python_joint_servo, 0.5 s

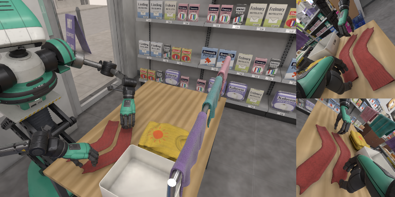R joints 71 57 -66 104 83 -51 -15, 543 -137 43, 4 5 -100, 56 83 6, 32, tips 15 24 124, 21 71 125, 4 71 125, -13 71 121, -28 74 109. L joints 59 47 -47 96 84 -65 -32, 555 140 42, 1 -6 -100, -42 90 -6, 34, tips 15 -22 125, 21 -71 125, 4 -71 125, -13 -71 121, -28 -73 110. Torso joints 172. Base. Camera 1003 -428 666, -40 74 -55, 88 47 -2
right.servo_j([1.236, 0.987, -1.157, 1.822, 1.441, -0.891, -0.267])
right.gripper.move(0.032)
right.move_thumb(0.015, 0.024, 0.124)
right.move_index(0.021, 0.071, 0.125)
right.move_middle(0.004, 0.071, 0.125)
right.move_ring(-0.013, 0.071, 0.121)
right.move_little(-0.028, 0.074, 0.109)
left.servo_j([1.028, 0.825, -0.825, 1.677, 1.462, -1.132, -0.560])
left.gripper.move(0.034)
left.move_thumb(0.015, -0.022, 0.125)
left.move_index(0.021, -0.071, 0.125)
left.move_middle(0.004, -0.071, 0.125)
left.move_ring(-0.013, -0.071, 0.121)
left.move_little(-0.028, -0.073, 0.110)
torso.move(0.172)
base.move(0.000, 0.000, 0.000)

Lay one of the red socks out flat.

right.servo_j([1.231, 0.981, -1.158, 1.808, 1.454, -0.893, -0.303])
right.move_thumb(0.015, 0.023, 0.124)
right.move_index(0.021, 0.071, 0.126)
right.move_ring(-0.013, 0.072, 0.121)
right.move_little(-0.028, 0.073, 0.109)
left.servo_j([1.037, 0.814, -0.835, 1.663, 1.455, -1.144, -0.579])
left.gripper.move(0.032)
left.move_thumb(0.015, -0.023, 0.125)
left.move_ring(-0.013, -0.072, 0.122)
left.move_little(-0.028, -0.074, 0.110)
